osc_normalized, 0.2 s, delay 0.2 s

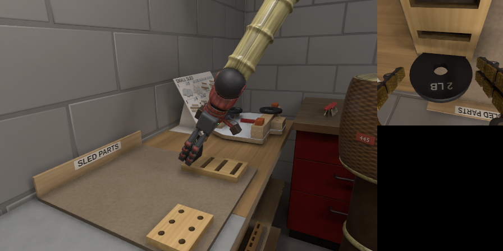R 716 -210 66, 20 -48 -85, 75 64 -19, 128. Base. Camera 987 504 390, -32 -90 -29, -94 34 -3

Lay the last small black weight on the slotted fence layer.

[0.000, 0.000, 0.000, 0.000, 0.000, 0.000, -0.34, 0.000, 0.000, 0.000]
